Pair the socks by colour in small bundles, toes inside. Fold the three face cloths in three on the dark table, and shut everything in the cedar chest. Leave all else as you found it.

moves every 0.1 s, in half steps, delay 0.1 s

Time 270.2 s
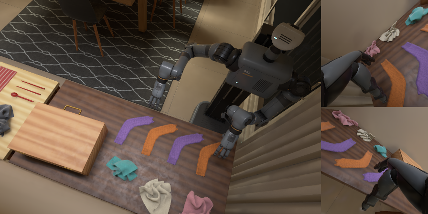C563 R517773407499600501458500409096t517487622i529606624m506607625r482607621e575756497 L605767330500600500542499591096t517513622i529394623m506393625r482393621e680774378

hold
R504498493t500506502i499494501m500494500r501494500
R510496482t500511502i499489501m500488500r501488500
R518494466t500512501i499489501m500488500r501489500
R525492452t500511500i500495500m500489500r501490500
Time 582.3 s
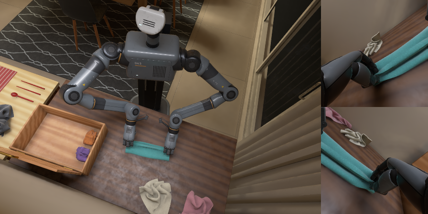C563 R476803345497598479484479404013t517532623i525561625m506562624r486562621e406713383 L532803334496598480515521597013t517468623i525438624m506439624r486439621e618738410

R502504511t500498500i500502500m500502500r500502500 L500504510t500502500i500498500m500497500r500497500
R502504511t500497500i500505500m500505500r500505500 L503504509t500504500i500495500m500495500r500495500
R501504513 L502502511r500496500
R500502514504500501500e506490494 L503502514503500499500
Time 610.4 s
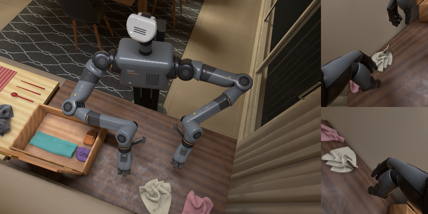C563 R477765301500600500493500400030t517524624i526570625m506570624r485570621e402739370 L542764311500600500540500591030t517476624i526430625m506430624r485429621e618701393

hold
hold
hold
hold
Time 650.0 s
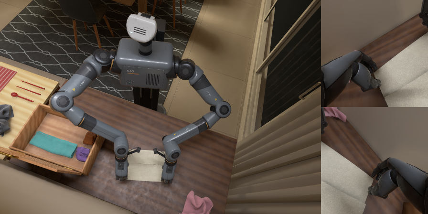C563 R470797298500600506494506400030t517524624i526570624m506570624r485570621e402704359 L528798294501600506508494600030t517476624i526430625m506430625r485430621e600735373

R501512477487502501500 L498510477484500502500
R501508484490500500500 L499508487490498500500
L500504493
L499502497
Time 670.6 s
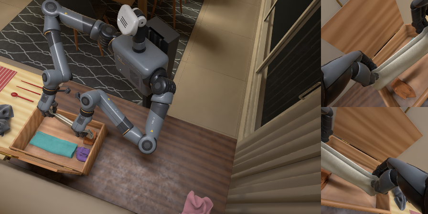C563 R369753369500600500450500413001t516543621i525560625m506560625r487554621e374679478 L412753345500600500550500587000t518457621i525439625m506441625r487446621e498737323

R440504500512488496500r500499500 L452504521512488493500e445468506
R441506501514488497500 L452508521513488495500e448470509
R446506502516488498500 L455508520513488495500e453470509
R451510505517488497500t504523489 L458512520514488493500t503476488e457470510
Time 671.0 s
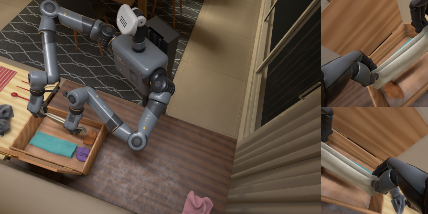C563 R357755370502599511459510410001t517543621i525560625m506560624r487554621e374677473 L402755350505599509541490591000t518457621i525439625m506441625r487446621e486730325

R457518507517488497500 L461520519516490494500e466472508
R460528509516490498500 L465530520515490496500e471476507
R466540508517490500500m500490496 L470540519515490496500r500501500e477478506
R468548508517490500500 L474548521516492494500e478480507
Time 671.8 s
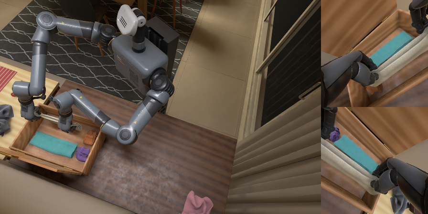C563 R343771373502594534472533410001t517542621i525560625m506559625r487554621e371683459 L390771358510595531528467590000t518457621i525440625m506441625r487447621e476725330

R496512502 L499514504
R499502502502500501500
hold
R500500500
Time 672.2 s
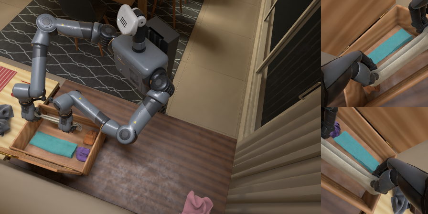C563 R343773374501594535472534410001t517542621i525560625m506559625r487554621e371684458 L390773359510594533528466590000t518457621i525440625m506441625r487447621e476726330

hold
hold
R501506503 L503506502
R501512506 L504512505
R502522508501500498500 L503522507
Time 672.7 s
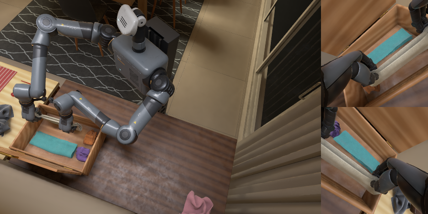C563 R343774374501594535472534410001t517542621i525560625m506559625r487554621e371684458 L390774359510594533528466590000t518457621i525440625m506441625r487447621e476727330

R502528508 L504530508503500499500
R501534506503500499500 L504536508
R501536506 L504538505504500498500
R501538503503500499500 L502540501
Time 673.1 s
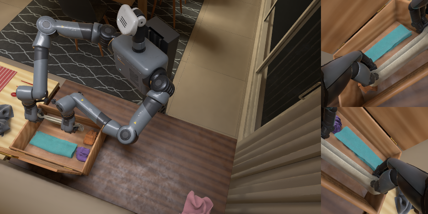C563 R343781375502593537473536411001t517542621i525560625m506559625r487554621e370686458 L390780361511593534528464589000t518457621i525440625m506441625r487447621e477730331

R499538502504500501500 L500540500504500498500
R498538496506500499500m500490496e501514474 L499540497506500499500
R496538492506500499500 L500540493506500499500
R496538488506500499500 L499538487506500499500
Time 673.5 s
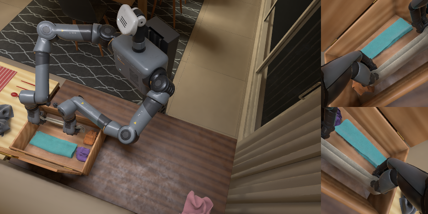C563 R343790375503591540473540412001t517542621i525560625m506559625r487554621e370691452 L390790360512592538527461588001t518457622i525440625m506441625r487447621e477734333

R496536485504500498500i498480492r500499500 L497536486506500499500
R493532481503500499500 L496536481504500498500
R493532478504500501500t504525488 L494534477504500498500
R491528474506500499500 L493530474506500499500
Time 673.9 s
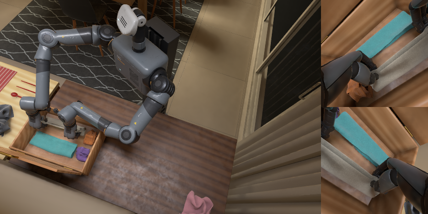C563 R342798371504590543473543414001t517541621i525559625m506558625r487553621e371698445 L389797357513590541527457586001t518458622i525440625m506441625r487447621e478736334

R490526472 L493528471506500499500
R492522473503500499500 L492524473
R491518477504500501500 L492520476503500499500
R493512481 L496512481503500499500e497494498
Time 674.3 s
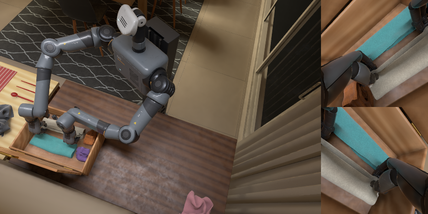C563 R341802366505589546474546415001t517541622i525559625m506558625r487553621e373703438 L388802352514589543526455585001t518458622i525440625m506441625r487447621e477737334

R496508488 L497508486503500499500
R497502493500500500500
hold
hold
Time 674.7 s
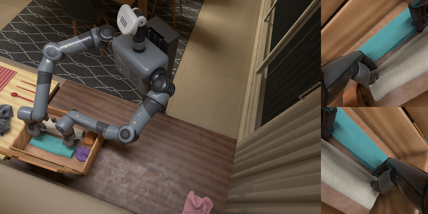C563 R340803364506588547474547415001t517541622i525559625m506558625r487553621e375707434 L387804349514588545526453584001t518458622i525440625m506441625r487447621e477736335

hold
R499498502t503523489i499482493m500491496 L501500498t502478489i499518493m500509496r500499500
Rt502511496i499490497m500496498r500504500 L502498501t501490496i499511496m500504498r500496500
R499496504t500496501i500499499m500501500r499508500 L502496501t499505501i500502499m500499499r499492500
R499496504t500492502i500501500m500502500 L502496501t499509502i500499500m500499500
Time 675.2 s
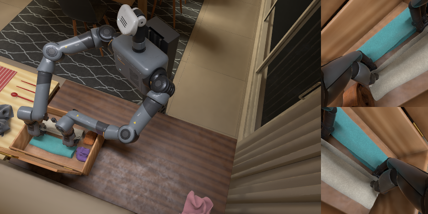C563 R340803364506588547474546415003t517540622i525560625m506559625r487557621e375706434 L387803350514588545526453584003t518459622i525440625m506440625r487443621e477736334

R501496503t500490502i500503500m500504500r499506500 L501496503t499511502i500498500m500497500r499494500
R501496503t499492501i500502500m500503500r500502500 L502496504t499509501
R501496503t499493500i500504500m500505500r500504500 L502494504t499508501i500496500m500496500r500496500
R502496501t500499500i500501500m500501500r500502500 L501496503t500502500i500498500m500499500r500498500
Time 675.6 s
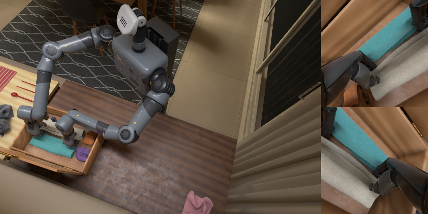C563 R340802365505588547474546415017t517529624i525563625m506563625r486562621e374705435 L387802350514588545526453584018t516471624i525437625m506437625r486437621e477736334

R502494501t500497500i500504500m500504500r500505500 L501496503t500503500i500496500m500496500r500496500
R501494503 L501494503
R498492499 L498492499
R498488492 L496488492499500502500r500499500
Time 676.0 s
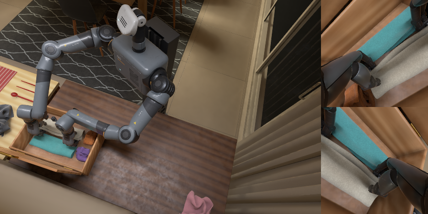C563 R340801365505588547474546415024t517527624i525566625m506567625r486567621e374705436 L387801350514588545526453584024t516474624i525434625m506433625r486433621e477735334

R497480483497500501500 L496480485496500502500
R496472481494500501500e501482496 L496472481494500501500
R498464482491500503500 L496464481492500502500
R503460481486500503500 L501460481488500504500
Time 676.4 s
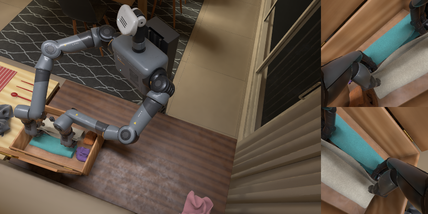C563 R339795361504590543473543414024t517526624i525567625m506567625r486567621e374701435 L386796346513590541527457586024t516474624i525433625m506433625r486433621e477733332

R508458484483502500500 L503458485484500506500
R509458487481502499500 L506458487482500505500
R510458492482500502500 L507458493482500505500
R511456495482500502500 L507456497484500506500
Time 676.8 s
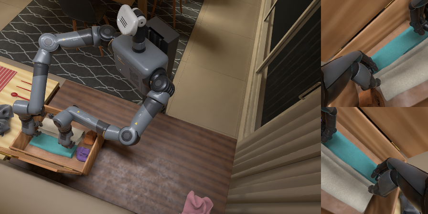C563 R341786357504595531472530409024t517526624i525567625m506567625r486567621e372696442 L387787343509595529528470591024t516474624i525433625m506433625r486433621e479730329

R510456500483502500500 L507456500484500506500e501476488
R509456501483502500500 L506456502485500504500
R509456504483500503500e498468539 L508456503485500504500
R508456506483500503500 L507456504485500504500
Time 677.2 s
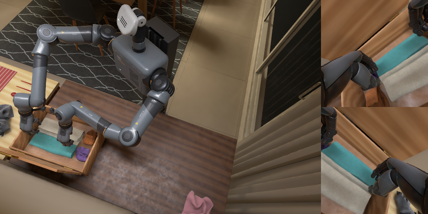C563 R342778357503598519471519406024t517526624i525567625m506567625r486567621e371691449 L388778343505598519529480594024t516474624i525433625m506433625r486433621e480726327

R508458506484500502500 L507460507485500504500
R507464507487500501500 L504464508486500503500
R506474506492500502500 L504474508492500502500
R504484505494500501500 L501482506494500501500
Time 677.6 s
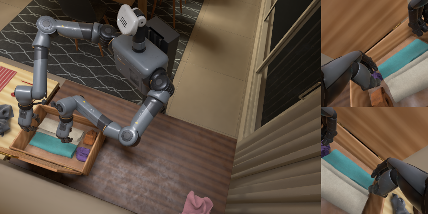C563 R344769358500600508471508405024t517526624i525567625m506567625r486567621e371685458 L389769344502600508530492595024t516474624i525433625m506433625r486433621e479723326

R501492503 L502490501
hold
R500500500
hold
Rt500499500i500502500m500501500r500501499 L500502500t500502500i500498500m500498500r500498500
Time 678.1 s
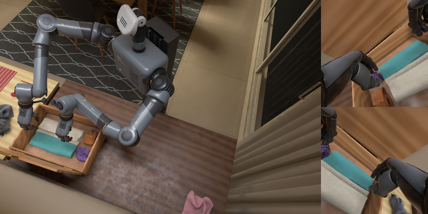C563 R344768358500600507471507405024t517526624i525567625m506567625r486567621e371685460 L390768344502600507530493595024t516474624i525433625m506433625r486433621e479722326

R498508503t500497500i500503500m500503500r500503500 L499506502t500503500i500497500m500497500r500497500
R496514507502500501500r500503500 L498514503
R494524508 L494524506503500499500
R493532510503500502500 L493532507
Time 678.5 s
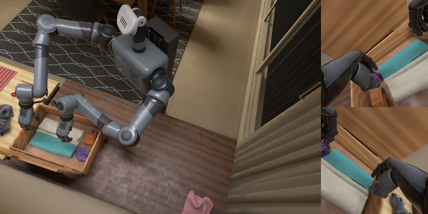C563 R344770359500600508471508405029t516524624i526569625m506570625r485570621e370686460 L389770345502600507530493595030t516476624i526431625m506430625r485430621e479723327

R491538513505500503500 L493538507503500499500
R491542513e498510492 L493542507503500499500
R495544511503500502500 L496542507503500499500
R494542508503500502500 L496542507503500499500e497512508
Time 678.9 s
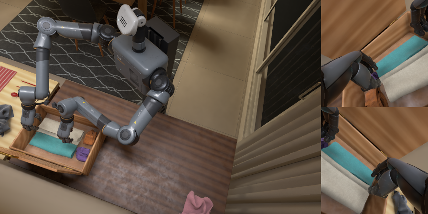C563 R342779362498599511471510405030t516524624i526570625m506570625r485570621e370688459 L388779346503600509529490595030t516477624i526430625m506430625r485430621e477726329

R493544510503500502500 L497544505503500499500e497512508
R496544509503500502500 L497544505503500499500e497514508
R497544505503500502500 L498544503
R497544505 L498544503502500501500
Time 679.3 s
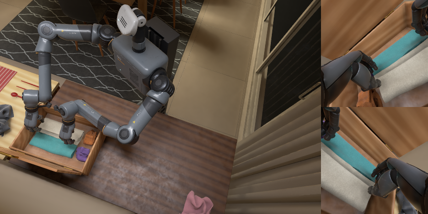C563 R341788364497599513470512405030t516524624i526570625m506570625r485570621e369692456 L387788348504599511529488595030t516477624i526430625m506430625r485430621e477729331

R499544504502498501500 L499544502502500501500
R498544503502500501500 L501544503503500499500
R499540502502500501500 L499540502
R499536502 L499536502
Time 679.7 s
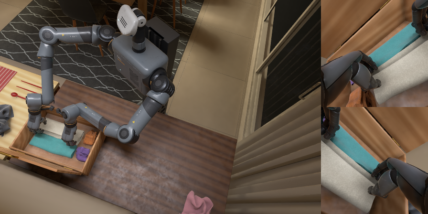C563 R340799365496599515471513405030t516524624i526570625m506570625r485570621e369699453 L386799348504599513529486595030t516477624i526430625m506430625r485430621e476734333

R499526502 L499526502
R500518500 L500518500
R500508500502500501500
hold
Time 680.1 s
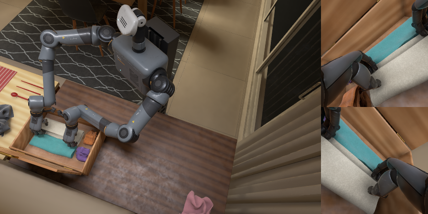C563 R340803365496599516471514405030t516524624i526569625m506570625r485570621e369702452 L386803348504599513529487595030t516477624i526430625m506430625r485430621e476736335

R500500500500500500500 L500500500
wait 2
R500502500 L500502500
R500506500 L500504500
hold
